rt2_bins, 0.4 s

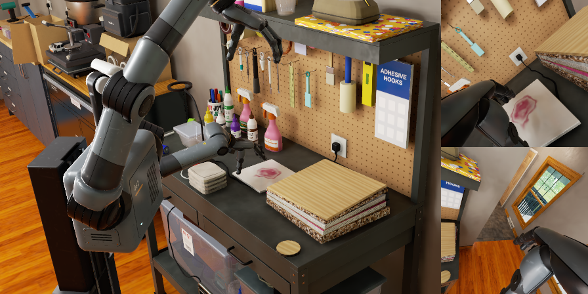R 430 81 703, 0 0 -100, 100 0 0, 96, tips 17 -13 122, 29 106 123, 6 107 125, -18 107 121. L 300 662 88, 14 15 -98, -70 -68 -21, 96, tips 17 13 122, 29 -106 123, 6 -107 125, -18 -107 121. Camera 645 -1255 1115, -21 88 -44, 98 19 -8

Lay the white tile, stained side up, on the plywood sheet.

0 128 128 128 128 128 128 0 128 128 128 128 128 128 128 128 128 128 128 128 138 134 99 128 128 128 0 128 128 128 128 128 128 128 128 128 128 128 128
